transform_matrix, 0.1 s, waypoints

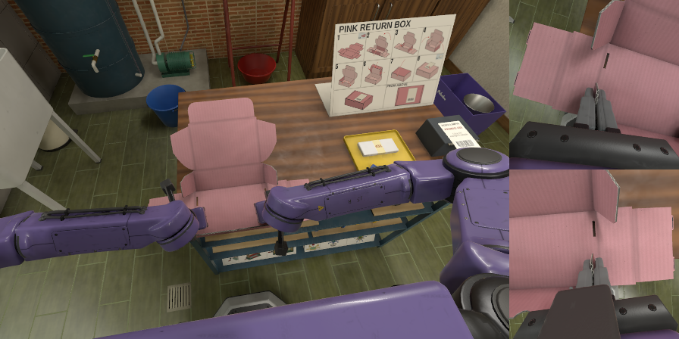R 384 -93 861, 41 2 -91, 10 -99 2, 7. L 383 121 861, 41 2 -91, 10 -100 2, 7. Base. Head -9 57. Camera 119 -10 1489, 53 -8 -84, -15 -99 0
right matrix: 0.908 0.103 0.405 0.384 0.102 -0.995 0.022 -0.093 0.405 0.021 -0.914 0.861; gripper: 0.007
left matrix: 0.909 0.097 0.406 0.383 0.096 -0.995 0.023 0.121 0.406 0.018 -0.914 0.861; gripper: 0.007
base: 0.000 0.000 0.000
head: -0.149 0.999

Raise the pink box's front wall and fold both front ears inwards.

right matrix: 0.896 -0.187 0.403 0.384 -0.193 -0.981 -0.026 -0.107 0.401 -0.055 -0.915 0.860; gripper: 0.000
left matrix: 0.898 0.184 0.401 0.382 0.186 -0.982 0.035 0.125 0.400 0.044 -0.916 0.860; gripper: 0.000
base: 0.000 0.000 -0.001
head: -0.135 0.996
